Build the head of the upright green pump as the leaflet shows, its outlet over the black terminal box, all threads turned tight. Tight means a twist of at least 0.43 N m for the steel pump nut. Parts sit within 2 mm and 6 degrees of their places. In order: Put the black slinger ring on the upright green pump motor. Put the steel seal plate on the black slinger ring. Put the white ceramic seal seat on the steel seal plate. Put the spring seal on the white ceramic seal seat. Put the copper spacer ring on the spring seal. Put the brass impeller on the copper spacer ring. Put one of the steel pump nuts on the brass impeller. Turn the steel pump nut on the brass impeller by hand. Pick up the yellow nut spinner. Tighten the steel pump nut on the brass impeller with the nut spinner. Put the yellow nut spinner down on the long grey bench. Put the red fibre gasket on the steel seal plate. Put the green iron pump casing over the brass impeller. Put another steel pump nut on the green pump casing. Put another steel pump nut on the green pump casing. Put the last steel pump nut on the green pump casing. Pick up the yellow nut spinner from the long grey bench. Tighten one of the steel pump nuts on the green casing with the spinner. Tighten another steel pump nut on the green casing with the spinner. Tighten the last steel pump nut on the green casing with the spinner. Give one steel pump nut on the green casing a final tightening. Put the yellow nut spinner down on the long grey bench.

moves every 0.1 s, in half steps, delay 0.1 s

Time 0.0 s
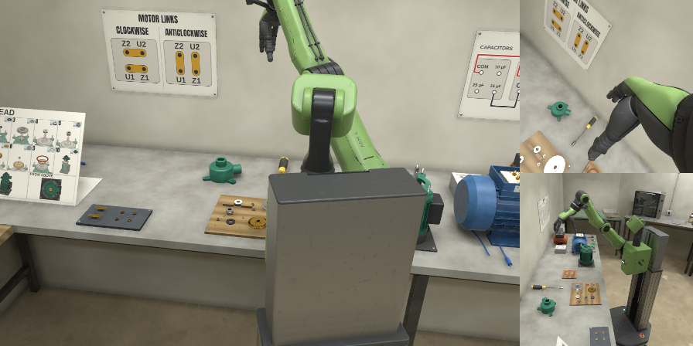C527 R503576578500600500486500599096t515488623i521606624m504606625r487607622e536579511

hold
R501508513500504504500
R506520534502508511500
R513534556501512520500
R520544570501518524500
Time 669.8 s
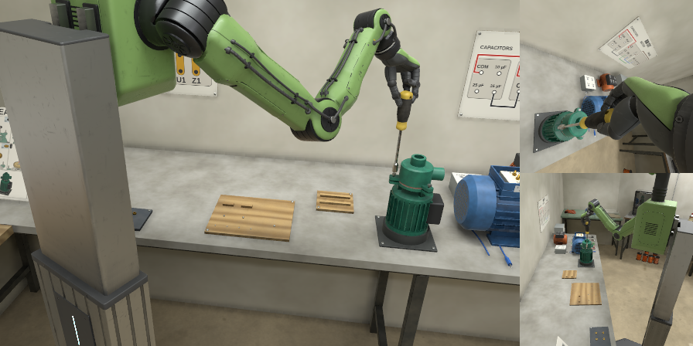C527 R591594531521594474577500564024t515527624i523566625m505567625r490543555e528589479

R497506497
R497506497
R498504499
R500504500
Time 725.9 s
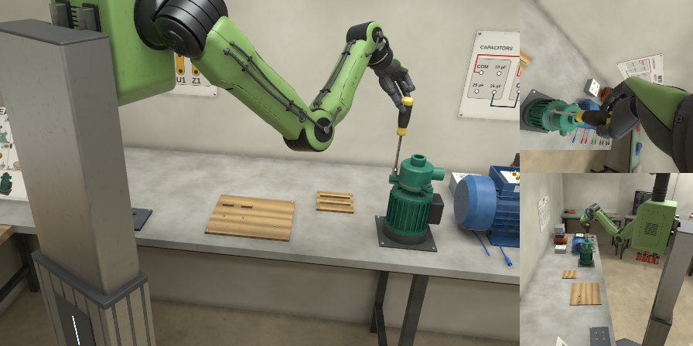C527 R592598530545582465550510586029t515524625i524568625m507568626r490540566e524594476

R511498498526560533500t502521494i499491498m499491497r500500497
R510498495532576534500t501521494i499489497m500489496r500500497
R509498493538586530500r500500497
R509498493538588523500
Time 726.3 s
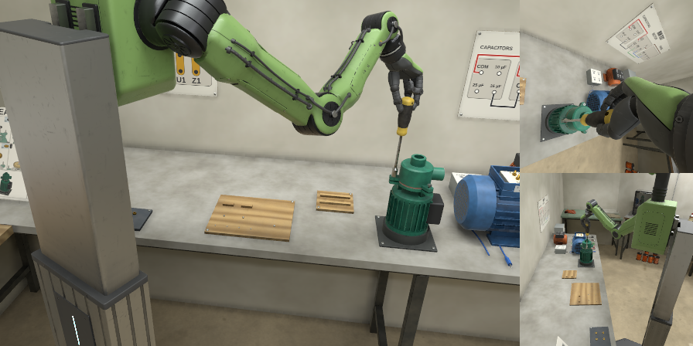C527 R593598530508595470581511557026t516526624i524566625m506567625r490540562e529587482

R505500491541590516500i498492498r500501497
R503500493543590510500
R499502491546590503500
R497502492549586495500m500491498r500501498
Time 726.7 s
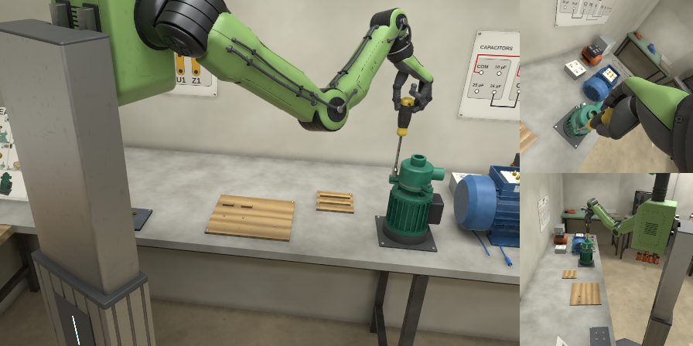C527 R593598529489599502599511501026t516526625i523565625m506567624r490541558e531584481

R492504493558578484500
R490506492563568475500
R490508494560548472500r500501499
R491508496551526472500
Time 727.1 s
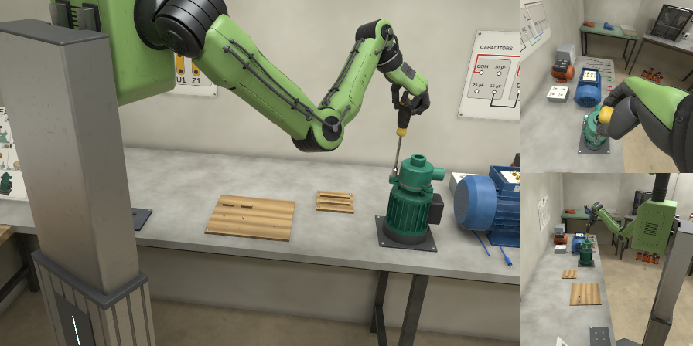C527 R593598528513590543588510454026t515526624i523565625m506567624r490542557e528592471

R496506500531510482500
R499504504
hold
hold
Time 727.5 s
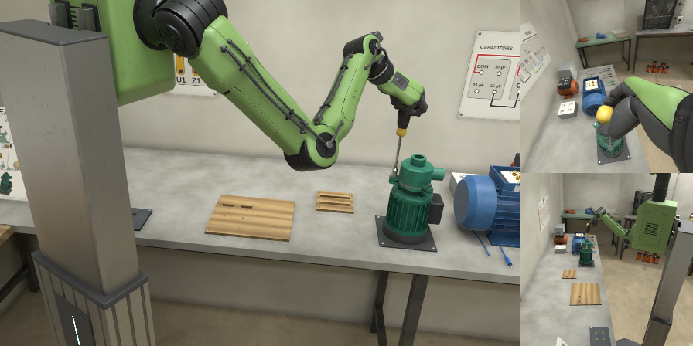C527 R593598528525579556586509449026t515526624i523565625m506568624r490543556e524598460

R498502506499500502500t501516495i500494498m500492498
R499502504493498506500t500506499i500498500m500497500
R502500505483494511500t500499500i500501500m500501500
R505498508472488517500t500498500i499503500m500502500
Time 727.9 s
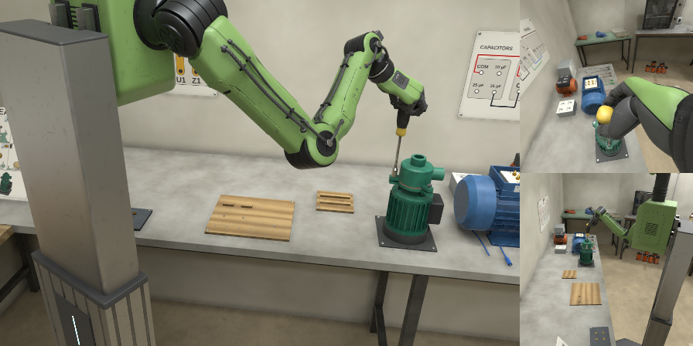C527 R592598528523581554586510449027t514525625i524566626m507568625r490543556e525597462

R508498514458474525500t500497500i499504500m500503500
R508496514446454529500i500503500
R506494511440432522500i500503500r500500501
R505494510443414515500r500498505
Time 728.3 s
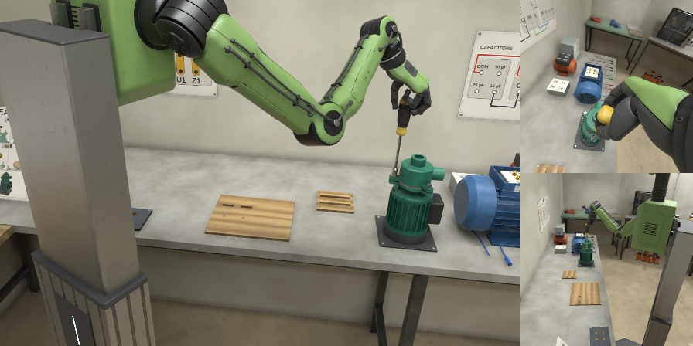C527 R593598530494598521596511475034t514522625i523570625m507571625r490543556e530587477

R501496509447404505500i500501500r500499505
R498498510450400496500t501500500i501501500r500499505
R494502510454400487500t501501500r500499505
R490502509455400477500r500499504
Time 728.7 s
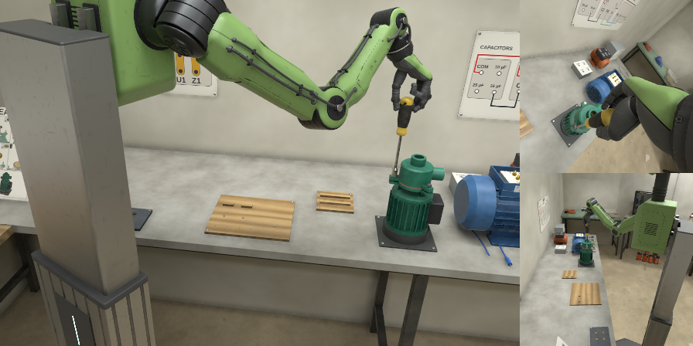C527 R593598530493598483594512531035t515522625i523571625m507571625r490541562e531584482

R487504506457402466500r500499503
R485504505460408459500
R487504501468426460500
R489502500479448466500
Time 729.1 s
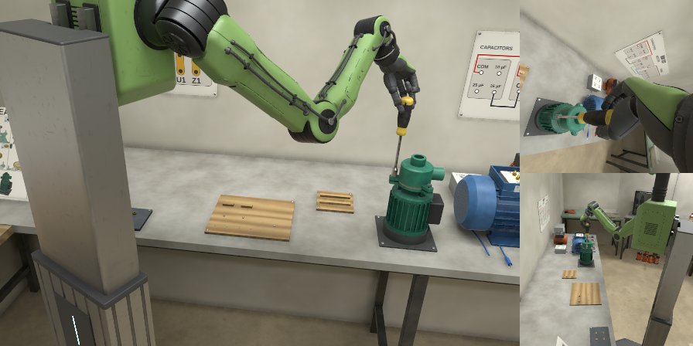C527 R592598530536586464557510581034t515522625i524571625m507571625r490540566e527591479

R494502500488472480500
hold
hold
Rt500503500i500497500m500498501
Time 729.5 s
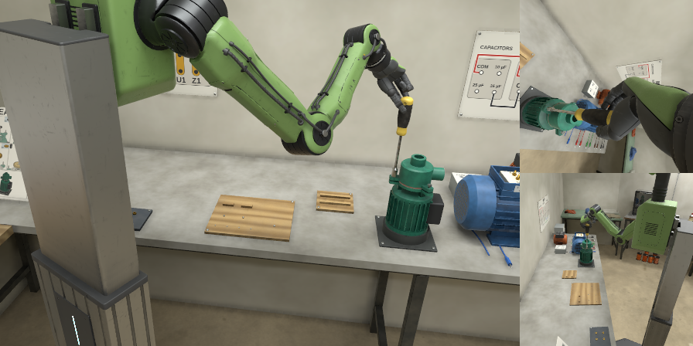C527 R592598530552578466543510590034t515522625i524571625m507571625r490540566e523596475

R502500501501504503500t500506500i500495500m500496501
R502500501504508506500i500495500m500495500
R502498501506514511500t500505500i500495500m500494500
R504498501510526519500t500500499i499500500m500494500
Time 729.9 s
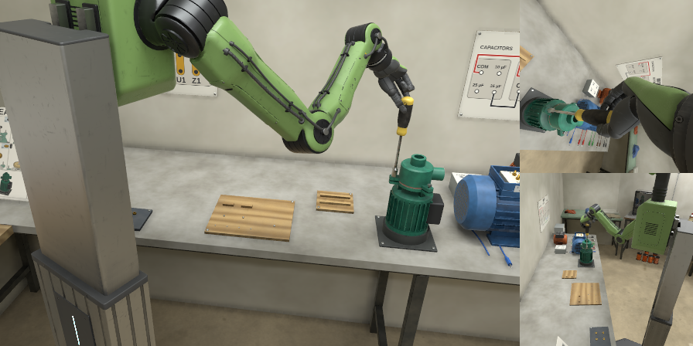C527 R592598530549580465547510588027t515526625i524568626m507567626r490540566e524595475

R508498501515542527500t501509498i499496499m499497499
R511498498526560533500t502517495i499493498m499495497r500500497
R512498496532576534500t502524493i499490497m499493496
R511498494537586531500t502522493r500500497
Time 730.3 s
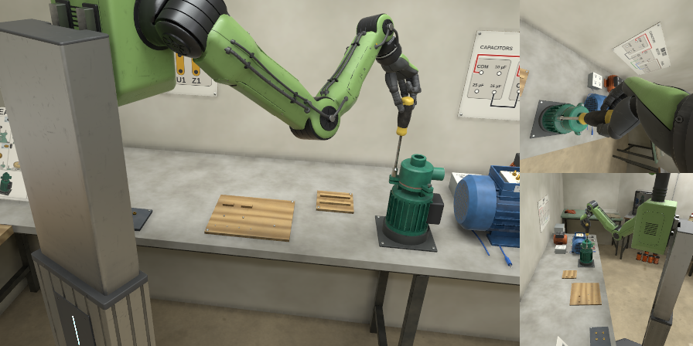C527 R592598530519592466572510568024t515527624i524567625m506566625r490540564e528589481

R507498492538588523500i499490497m500491497r500500497
R505498491541590516500t502520494
R504500491542590508500m500492498r500500497
R499500491547588501500
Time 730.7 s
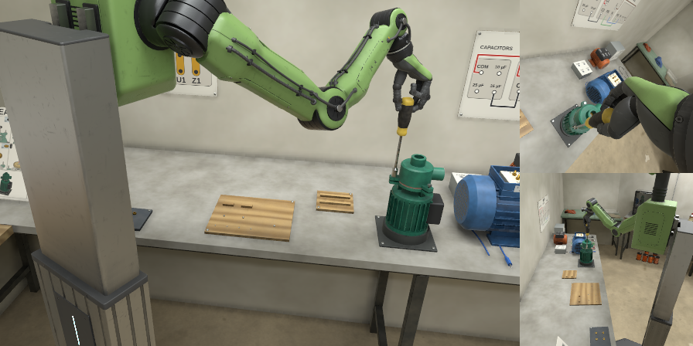C527 R593598529489599492598512515023t515527624i524566625m506566624r490540561e531584482

R495502492550586493500r500501497
R492504493558580484500
R491506490562568477500
R490508492560546472500r500501499
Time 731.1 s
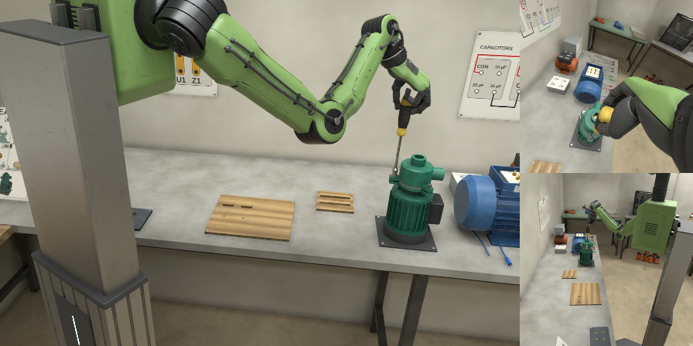C527 R593598529504594533592510462023t515527624i524565625m506566624r490541557e530589475

R493508495551526472500
R496506500531512482500
Rt503521494r500501499
R500504506503500499500
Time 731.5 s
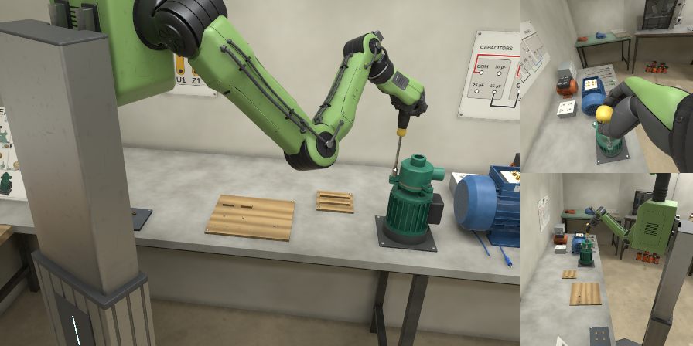C527 R592598528525579556585509449023t514527624i524565625m506566624r490542557e525597461

hold
Rt503516496i499494499m500493499
R500502504497498501500t501505499i500498500m500498500
R500502504493498506500t500499500i500501500m500501500
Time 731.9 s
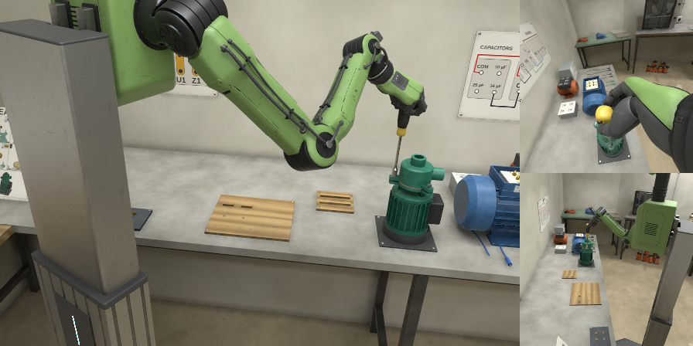C527 R592598528525579556585509449024t514527624i524565625m506567625r490543556e524598461

R503500508482496513500t500498500i500502500m500502500
R505498508472488517500t500497500i500503500m500503500
R506496511457472522500t500497500i500504500m500503500
R506496511447454527500
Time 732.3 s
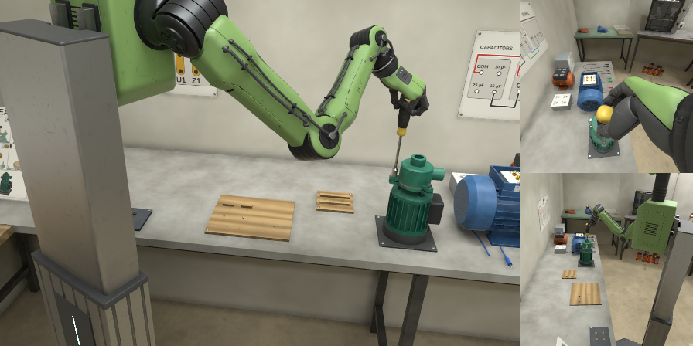C527 R593598529514588545588510453029t514524625i524568625m506570625r490543556e526595467

R506494511442434523500i500502500m500501500r500498505
R504496512442416516500i500502500r500499505
R502498511445404505500r500499505
R498498510450400496500t501500500m500500501r500499505
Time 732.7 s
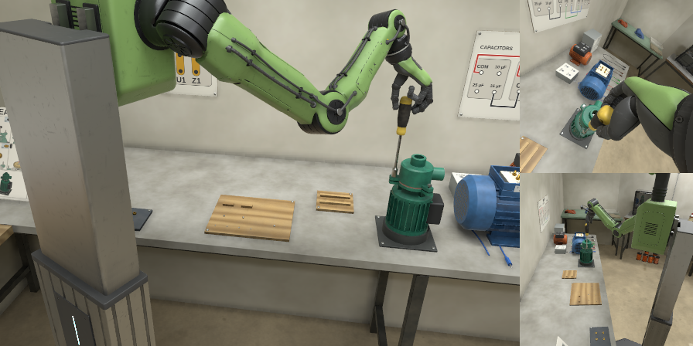C527 R593598530488599504599512497033t514522625i524571625m506571625r490541560e531585480

R493500508454398487500r500499505
R490502509455400477500
R487504506457402466500
R485504505460408459500
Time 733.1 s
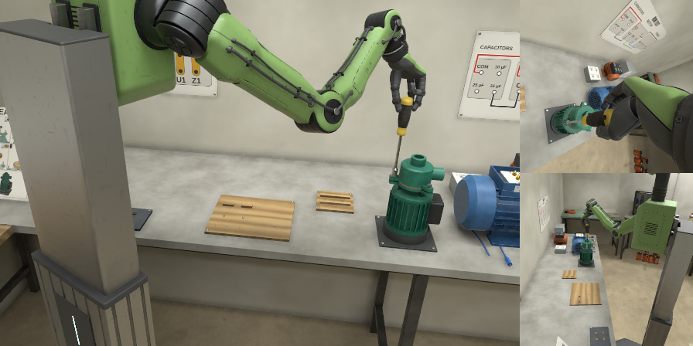C527 R592598530517593467574510567034t515522625i524571625m506571626r490540566e528588481

R487504501468426460500
R489504500479448466500
R496502500488472480500
hold
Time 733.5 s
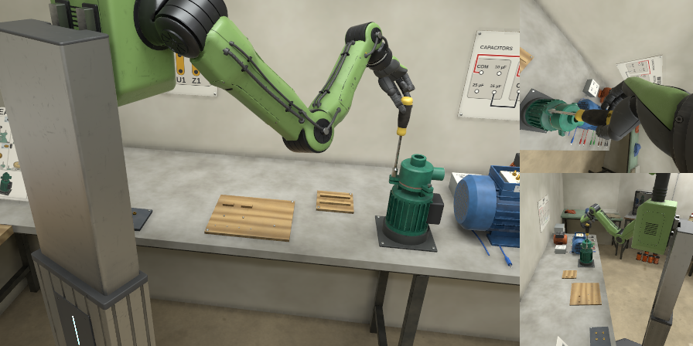C527 R592598530552578466544510589034t515522625i524571625m506571626r490540566e523596475

hold
hold
R498500499502502501500t500503500i499497500m500497500
R498500499501504503500t500506500i499495500m500494500
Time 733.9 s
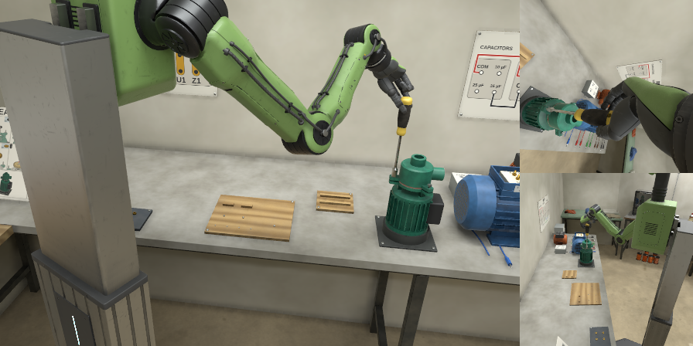C527 R592598530552578466544510589033t515523625i524571625m506570626r490540566e523596475

R500498500502508507500i500495500
R504498501505514510500t500502499i500499499m500499499
R506498500510526519500t500510498i500496499m500496498r500500499
R508498501516542525500t501518495i499493498m500493497r500500497
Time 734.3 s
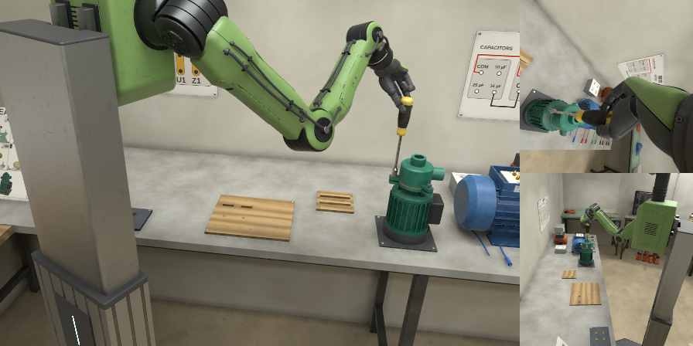C527 R592598530545582465549510586030t515524625i524569625m506568626r490540566e524594476

R511496500526560533500t502522494i499491498m499490497
R510496495532576534500t502520494i499491498r500500497
R511498494538586530500t502520494i499490497r500500497
R509498493540590524500
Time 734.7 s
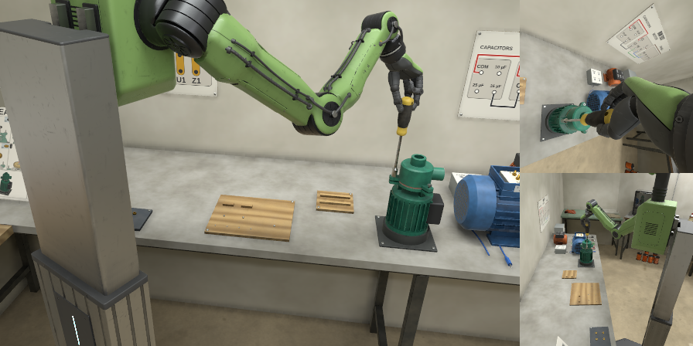C527 R593598530508595470581511558027t515526624i524568625m506568625r490540562e529587482

R505500491541590516500m500490497r500500497
R502500490541590509500
R497500490546588503500t501520494i498492498r500501497
R497502492550586493500
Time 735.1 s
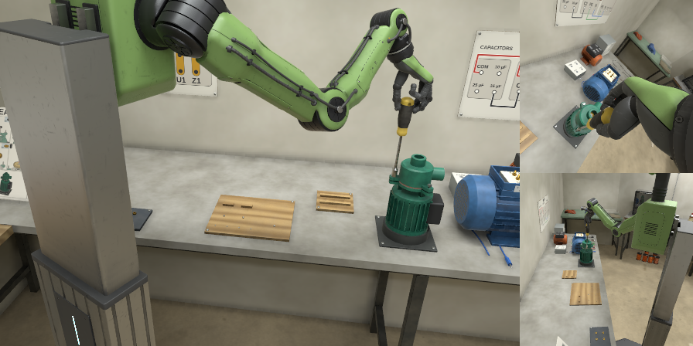C527 R593598529488599502599512500026t516526624i524566625m505567624r490541559e532584481

R494504493558578484500
R490506492563568475500m501491498r500501499
R490508494560548472500
R491508495551528472500
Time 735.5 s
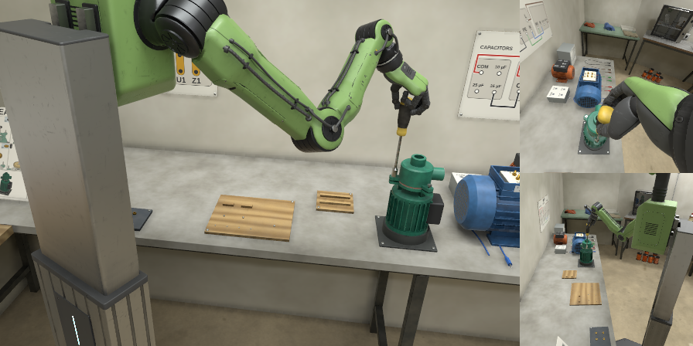C527 R593598528513590543588509454026t515526624i524566625m506567624r490542557e528592471

R496506500531512482500
R498504506513502494500
hold
hold
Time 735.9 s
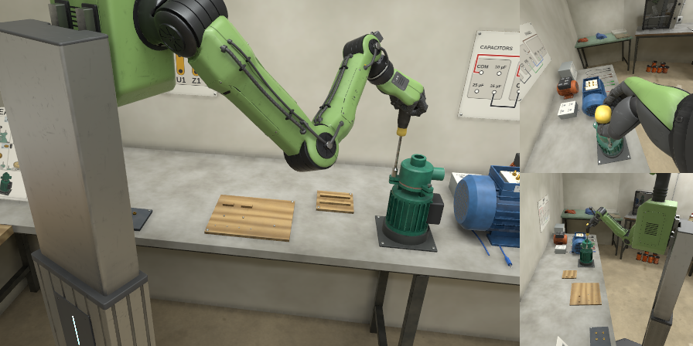C527 R592598528525578557585509449026t514526624i523566625m506567624r490542556e524598460

R500502504497500503500t502516496i499494499m500493499r500501499
R500502504493498506500t501505499i500498500m500498500r500501500
R502500507485494511500t500499500i500501500m500501500r500499500
R505500510474488518500t500498500i500502500m500502500r500499501
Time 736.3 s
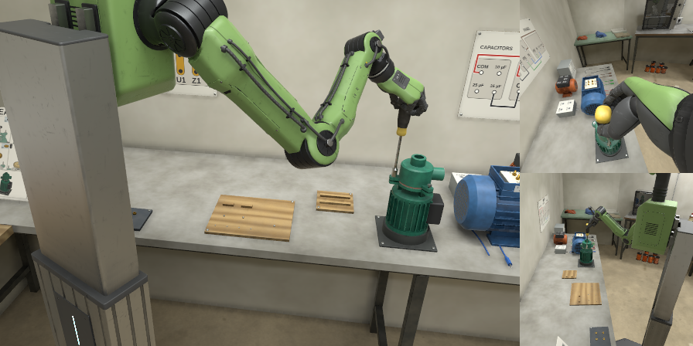C527 R592598528521583552586510450029t514524625i524567625m507568625r490543556e525596464

R508498514457472524500t500498500i500503500m500503500
R508496514447454527500
R506494511440432522500t500498500m500501500
R505496510441416514500t500499500r500499504
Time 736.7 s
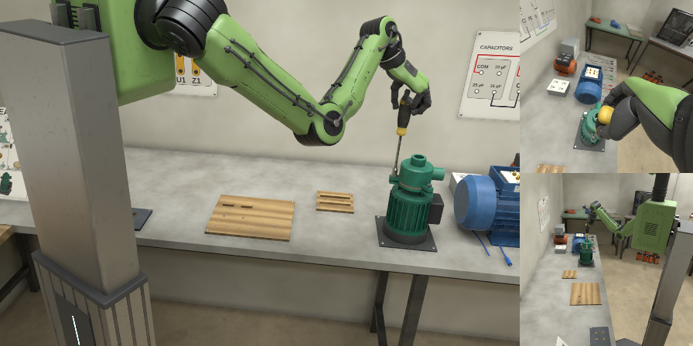C527 R593598530498596527594511468033t514523625i524570625m507571625r490542557e529590474

R501496509445404505500t501500500i500501500r500499505
R498498510450400496500r500499506
R494500510454400487500m500500501r500499505
R490502509455400478500r500499504
